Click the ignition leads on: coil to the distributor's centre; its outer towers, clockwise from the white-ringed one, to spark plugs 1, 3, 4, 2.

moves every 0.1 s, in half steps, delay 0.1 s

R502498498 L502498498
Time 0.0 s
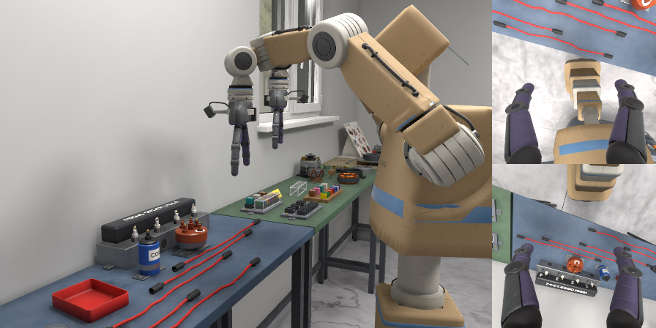C509 R524533565500600500483500402126t500426646i500574647e577465588 L497541502500600500517500598126t500575646i500426647e546475466

B501496497
B505487491
B509475482
B513463473
B516453465
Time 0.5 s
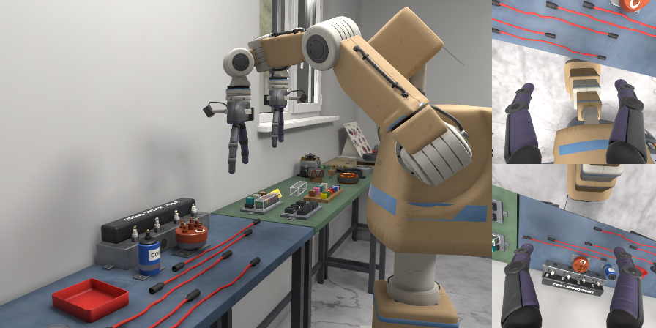C509 R524533575500600501479501402126t500426646i500574647e578465594 L496541513500600500521499598126t500575646i500426647e544475474

B517448461
B518444459
B519443458
B518444459
B517449463
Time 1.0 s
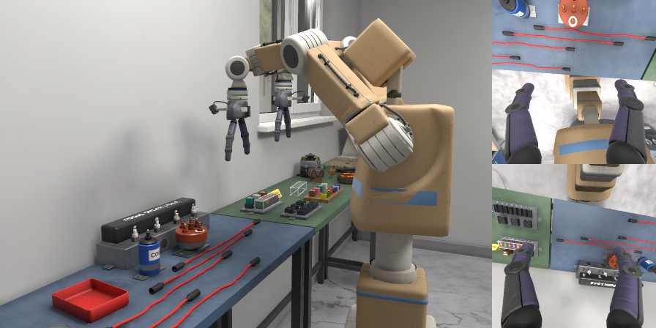C509 R533533619500600500464500407126t500426646i500574647e588465628 L495541562500600500536500593126t500575646i500426647e537475514

B514459470
L503498490 B511468477
R502496488 B507480486
hold
hold
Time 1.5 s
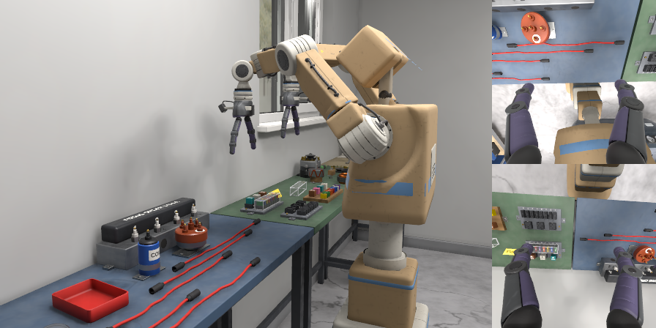C509 R541533645500600500456500410126t500426646i500574647e598465651 L498541592500600499544500590126t500575646i500426647e535474542

hold
hold
hold
hold
hold
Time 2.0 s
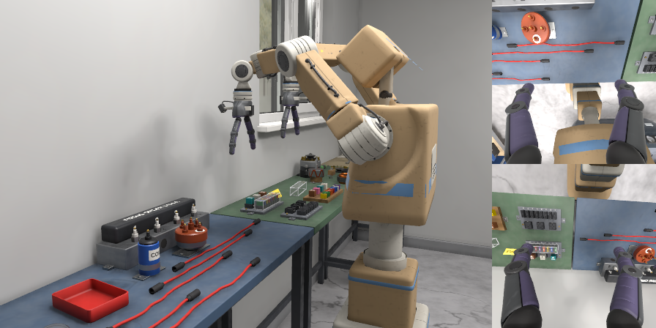C509 R541533645500600500456500410126t500426646i500574647e598465652 L498541591500600500544500590126t500575646i500426647e535475544

hold
L492500481503496504500t500493500i500507500
L480504465505492511500t500488500i500512500
L470512450504490513500t500489500i500511500
L462524438502488514500t500491500i500511500
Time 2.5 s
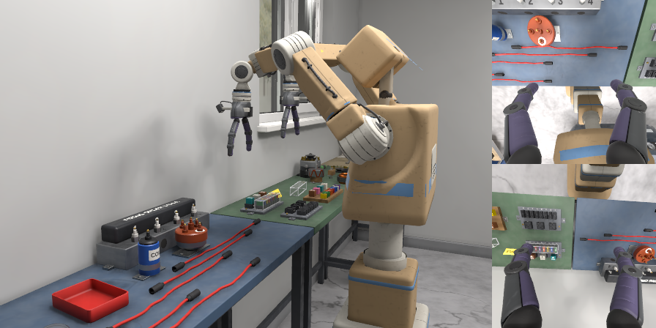C509 R541533645500600500456500410126t500426646i500574647e598465651 L495542586495600502541500591113t500565646i500435647e532473538

L453534431502484516500t500493500i500511500
L449542427500480518500t500495500i500511500
L451548427498480518500t500495500i500511500
L453552431498478518500t500494500i500511500
L454556433497474520500t500493500i500511500
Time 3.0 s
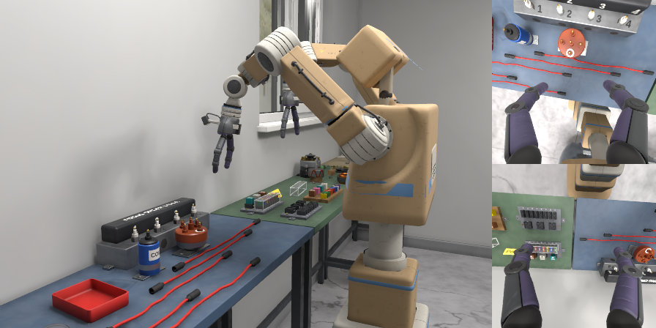C509 R541533644500600500456500410126t500426646i500574647e598465651 L481553568480598500524505597087t500555646i500451647e521474520

L456558438495470520500t500492500i500511500
L461558444493470519500t500492500i500512500
L466558453493470519500t500492500i500512500
L471554460494470517500t500492500i500506500e468544512
L472552464494468515500t500492500i500506500
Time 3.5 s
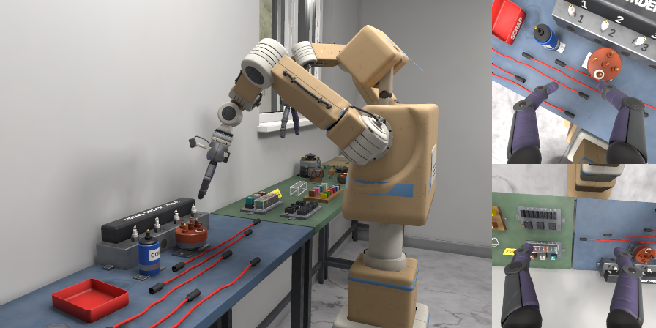C509 R541533644500600500456500410126t500426646i500574647e598465651 L468570552465593487495512599058t500543646i500468647e513481515

L476550469496468516500t500489500
L479550473496468516500t500495500i500502500
L485550478494468515500t500487497i500521494
L486548482494466515500t500495500i500501500
L488544484496466516500t500487497i500515495
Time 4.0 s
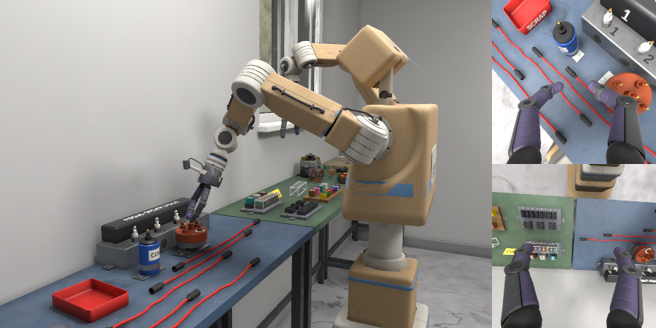C509 R541533644500600500456500410126t500426646i500574647e598465651 L462585544459586471463513592030t500528645i500481645e507493522

L490544487496468514500t500501501i500491502e497546550
L491542489496468514500
L493538493496468514500
L493538493498466514500
L495536495498466514500
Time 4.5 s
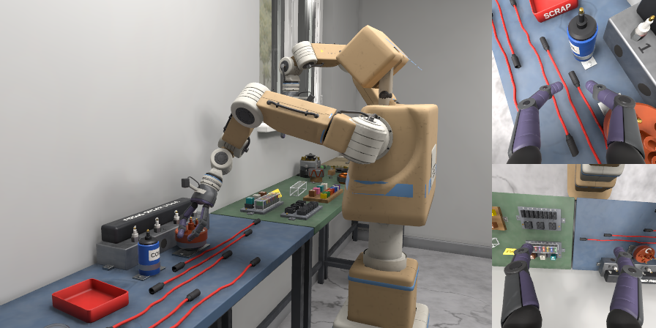C509 R541533644500600500456500410126t500426646i500574647e598465651 L458597541460580455435510575036t500527646i500474646e506506535

L498534498498468512500
L498532498498468512500
L498528498498468514500
L501522496500470514500
L503512496501482508500
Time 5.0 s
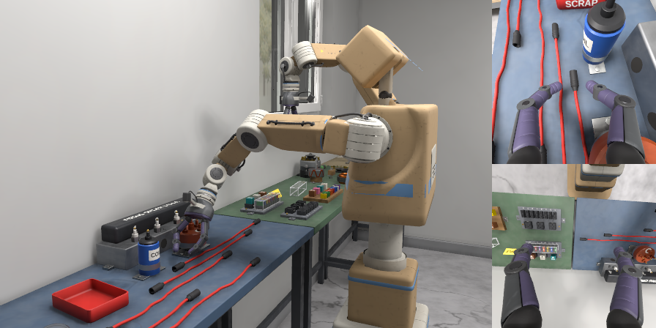C509 R541533644500600500456500410126t500426646i500574647e598465651 L457606540467575442414502551037t500527646i500473647e509524546

hold
hold
hold
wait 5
L506494497
hold
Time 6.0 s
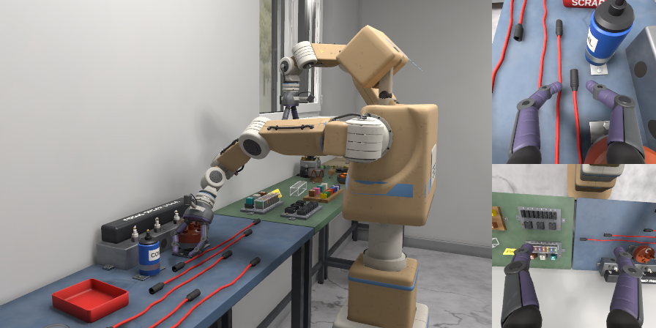C509 R541533644500600500456500410126t500426646i500574647e598465651 L457607540469574441411500546037t500527646i500473647e511529549

hold
L504496497
hold
L503498496t500496500i500503500
L497514492t500495500i500505500
L490534487498500502500t500495500
L490536485i500503499
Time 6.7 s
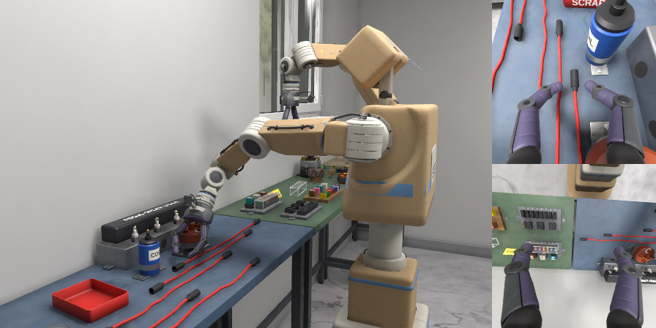C509 R541533644500600500456500410126t500426646i500574647e598465651 L457609539469574441411500546032t500524646i500475647e511530548

L494526487t500487496i500518494
L499512490t500496499i500506499
Lt500502501i500498502
Lt500506502i500493503
Lt500505502
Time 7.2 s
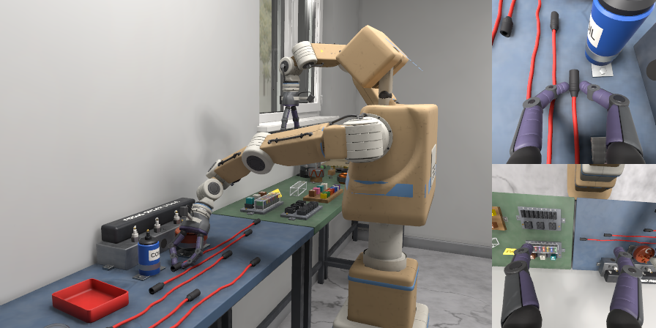C509 R541533644500600500456500410126t500426646i500574647e599465651 L454615537468573440411500546017t500517645i500484645e512539549

L504498497t500504501
hold
hold
Lt500495500i500505500
hold
Lt500494500i500505500
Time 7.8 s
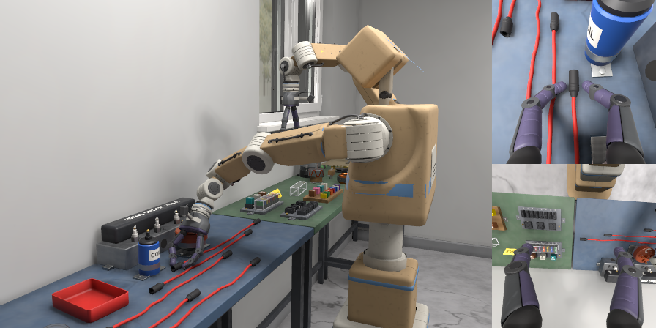C509 R541533644500600500456500410126t500426646i500574647e598465651 L454615537468573440411499546022t500520646i500481647e513540549

Lt500494500i500505500
Lt500494500i500505500
Lt500496500i500501500
Lt500493496i500511495
R502498498 Lt500485492i500522489
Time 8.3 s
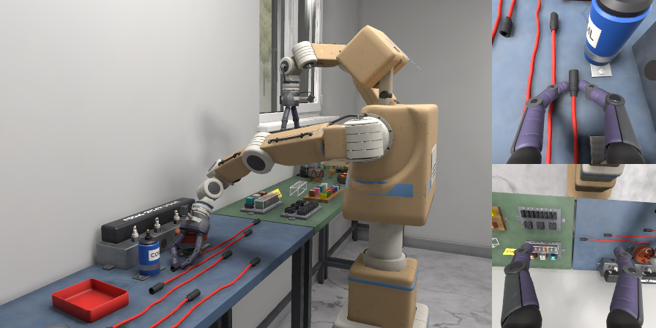C509 R541533644500600500456500410126t500426646i500574647e598465651 L454615537468573440411499546014t500515647i500485647e512539549

Lt500478488i500532482
Li500530484
Lt500480490i500530484
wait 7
L506482497504498499500t500475487i500536478
L506468497510494499500t500463474i500550458
L504464497520490501500t500458468i500554447
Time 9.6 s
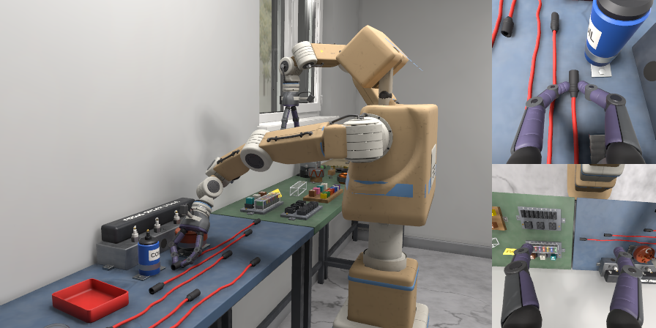C509 R541533644500600500456500410126t500426646i500574647e598465651 L454613537469575441411499545010t500513645i500487646e511538548

L504468499530488500500t500462473i500551456
L504470501534488500500t500468479i500546464
L504472503534486500500t500473484i500541472e474444434
L504476503534486499500t500473485i500540473e481452433
L506478503534486499500t500469481i500545467
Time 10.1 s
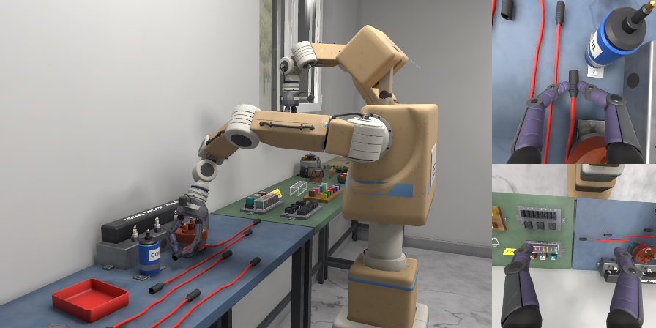C509 R541533644500600500456500410126t500426646i500574647e599465651 L454606539474588461406487533009t500513645i500487646e502520531

L505478505534486500500
L503478504534484502500t500474486i500539475
L503478504534484502500t500473485i500540473
L505480507534486500500t500478489i500534480
L505480507534486500500t500475486i500538476
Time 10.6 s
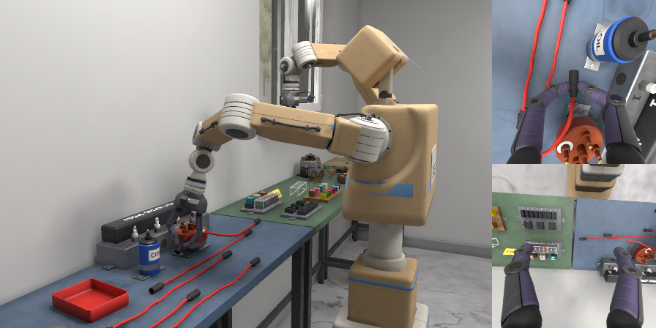C509 R541533644500600500456500410126t500426646i500574647e598465651 L455601541476596487403478514009t500513645i500487646e498513510

L505480507534486502500t500471483i500543470
L505480507534486502500
L505480509534484502500t500476487i500536477
L505480511534484504500t500477488i500535479
L505480511532484504500t500479490i500532482
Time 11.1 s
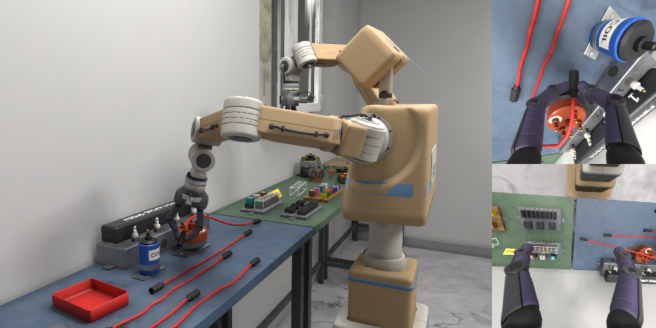C509 R541533644500600500456500410126t500426646i500574647e598465651 L456596544473595515404474492009t500513645i500487646e500513490

L507482511532484502500
L506482513534482502500
L508480513532482504500
L508480515532482504500
L508480517532482502500
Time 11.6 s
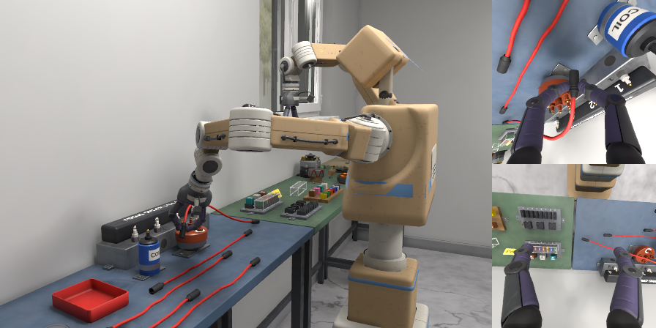C509 R541533644500600500456500410126t500426646i500574647e598465651 L456592548465586538408477469010t500513645i500487646e504518475

L506478519532482502500
L507478521530480502500
L509476523528478500500
L510474528529478498500
L509470536529478496500
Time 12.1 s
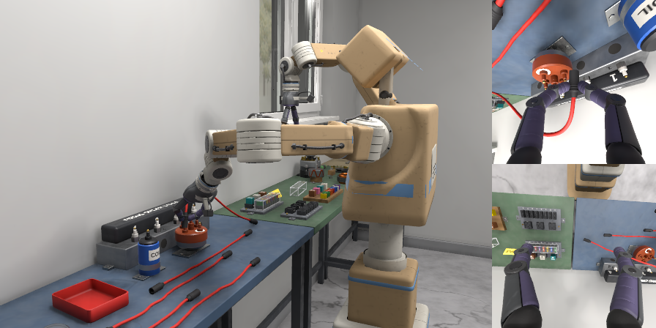C509 R541533644500600500456500410126t500426646i500574647e598465651 L457586554456573552417488446010t500513645i500487646e508523467

L508466547523480493500
L504466559519482490500
L492478563511488491500
L480494560504496497500
L476510545
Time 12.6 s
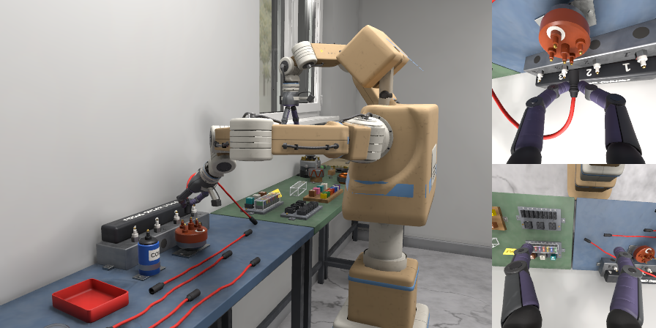C509 R541533644500600500456500410126t500426646i500574647e598465651 L456580568452567557426504433010t500513645i500487646e504523474

L480520530t500474486i500537476
L490514515t500470482i500542470
hold
Lt500475487i500536478
Lt500479490i500532482
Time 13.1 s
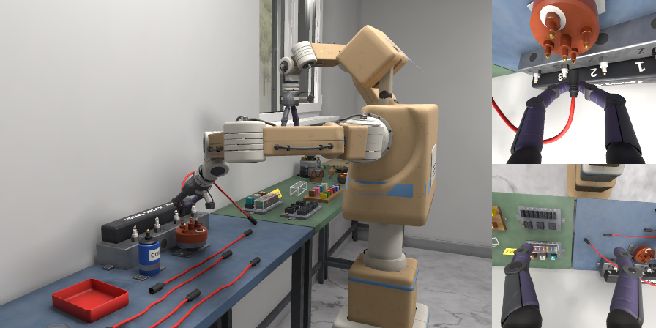C509 R541533644500600500456500410126t500426646i500574647e598465651 L452583574452566557426504433009t500513645i500487646e501525481

hold
hold
hold
hold
hold
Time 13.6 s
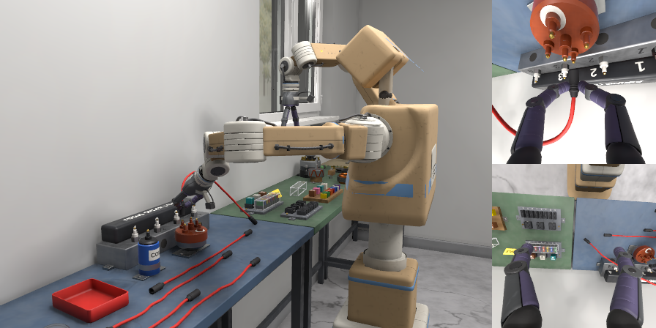C509 R541533644500600500456500410126t500426646i500574647e598465651 L452583574452566557426504433010t500514646i500487646e501525481

L504496503
hold
hold
hold
L502506502498500500500e495498509
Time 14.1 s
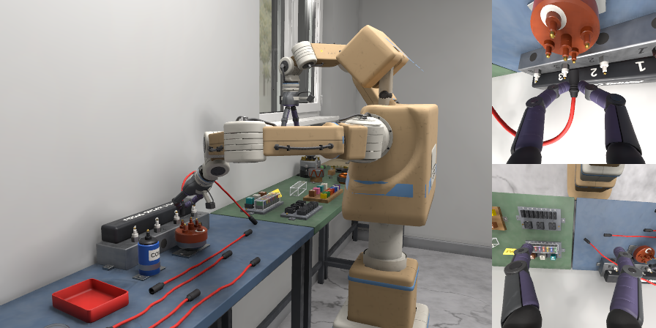C509 R541533644500600500456500410126t500426646i500574647e598465651 L452583574452566557426504433010t500514646i500487646e501525481

L501518504e496502514
L501518504
L504516503
L504512501
L504512501
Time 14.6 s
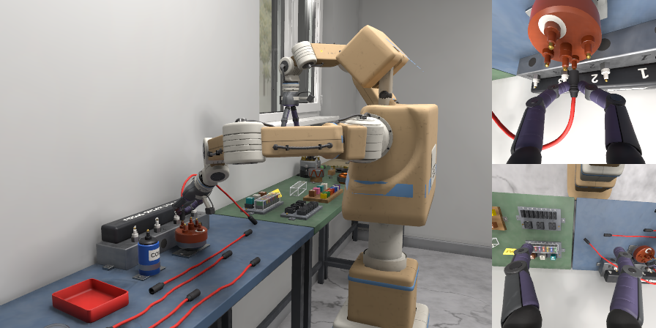C509 R541533644500600500456500410126t500426646i500574647e598465651 L452588575452567557426504433010t500514646i500487646e500526483

L502514500
L502516500
L504520501t500476488i500535479
L504526501t500472484i500540473
L504530501t500468480i500545467
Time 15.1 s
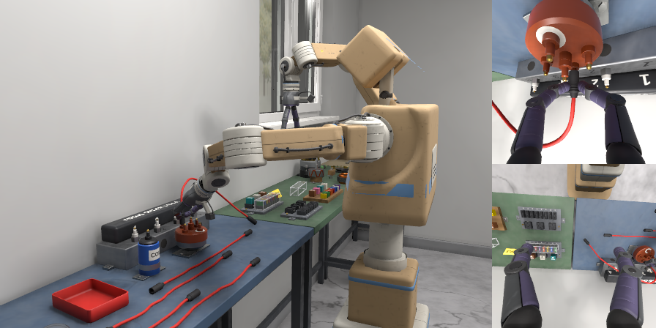C509 R541533644500600500456500410126t500426646i500574647e598465651 L452591575451566557426504433009t500513645i500487646e500528483

L504534499t500464476i500548461
L506534499t500461472i500551455
Lt500459468i500554448
hold
hold
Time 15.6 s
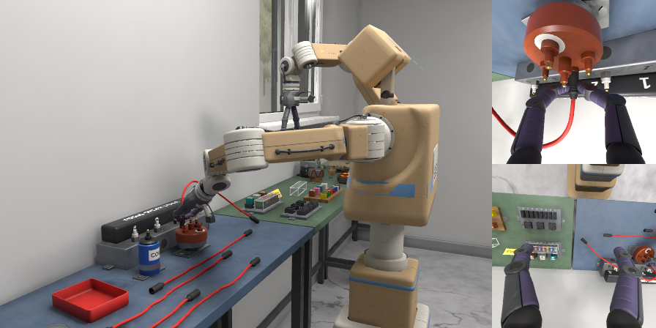C509 R541533644500600500456500410126t500426646i500574647e598465651 L452593575451565558426504433008t500512644i500487645e500530483

hold
hold
hold
hold
hold
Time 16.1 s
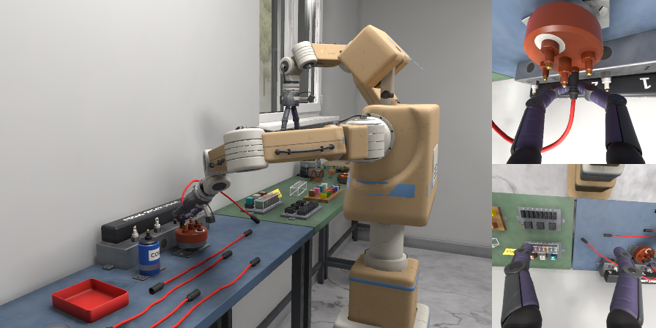C509 R541533644500600500456500410126t500426646i500574647e598465651 L452593575451565558426504433008t500512644i500488644e500530483

hold
L504516501t500473484i500539474
L504510501t500495498i500508498
L504502501t500502500i500499500
L506492499t500503500i500497500
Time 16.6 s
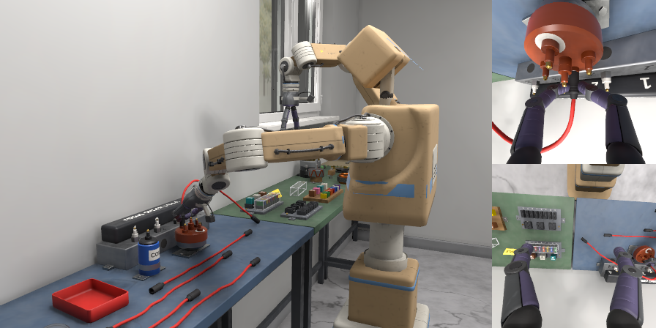C509 R541533644500600500456500410126t500426646i500574647e598465651 L452593575452566557426504433011t500514644i500487645e500530483

L511478493t500508500i500492500
L520462483t500513501i500487501
L534458468t500510501i500489501
L544464459500500498500t500505501i500494501
L539480463499496490500t500501501e514478472
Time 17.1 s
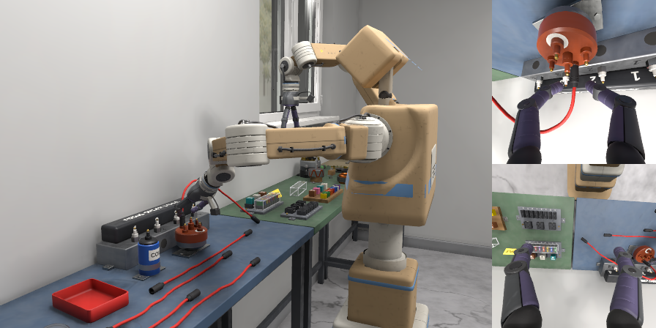C509 R541533644500600500456500410126t500426646i500574647e598465651 L457586569452567557426504433036t500527645i500474646e502526478

L532494468501490480500e510482483
L525504477502486470500
L520508483500484466500
L518510484501484464500
L518512486503482464500
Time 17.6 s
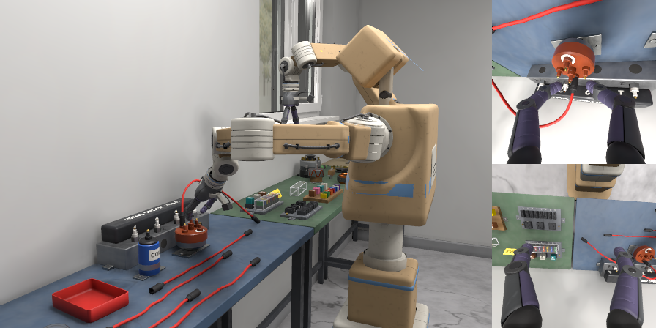C509 R541533644500600500456500410126t500426646i500574647e598465651 L464587562463576553437521425037t500527646i500473646e505523473

L516514486502482466500
L516514486502484466500
L516514488502484466500
L516516488503484464500
L513516490505484464500
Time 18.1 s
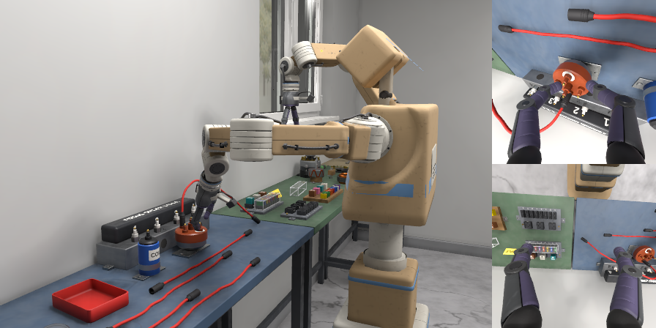C509 R541533644500600500456500410126t500426646i500574647e598465651 L468591558481584551461541418037t500527646i500473646e504523473

L513514490504482466500
L513512490502482466500
L513512490502484466500
L513512490504484466500
L513514490504482466500
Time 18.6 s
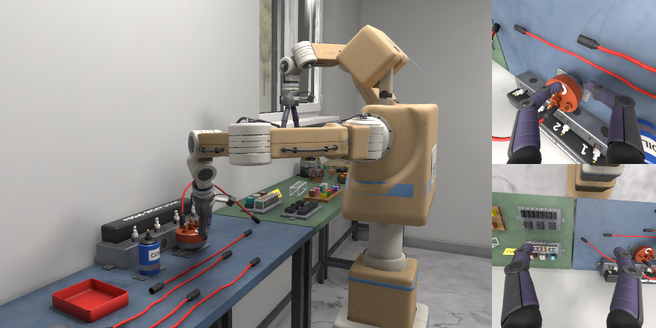C509 R541533644500600500456500410126t500426646i500574647e598465651 L472596555501585552490552415037t500527646i500473646e504525475

L511514489504482466500
L513512492504482466500
L513512492504482466500
L511512491504482468500
L511512493502482468500
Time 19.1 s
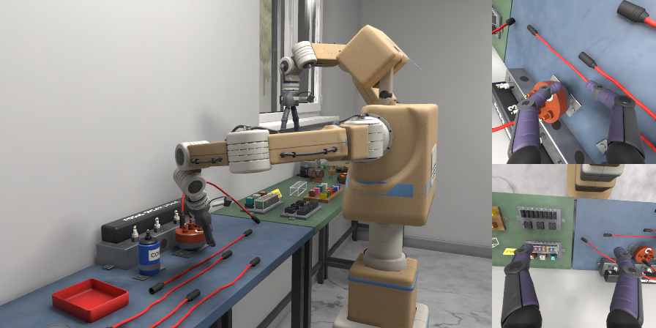C509 R541533644500600500456500410126t500426646i500574647e598465651 L475600552519579558523554419037t500527646i500473646e503529476

L513512494502482466500
L513512492504482466500
L511510491504482466500
L511510493504482466500
L513512496504482466500
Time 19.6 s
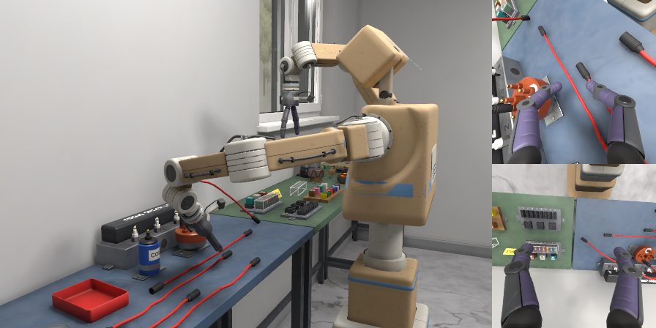C509 R541533644500600500456500410126t500426646i500574647e598465652 L478604550532569565552544427037t500527646i500473646e502534478

L513510496502480466500
L511510495502480466500
L511510495502482466500e498516518
L512510498502482468500e498518514
L512508500504482468500
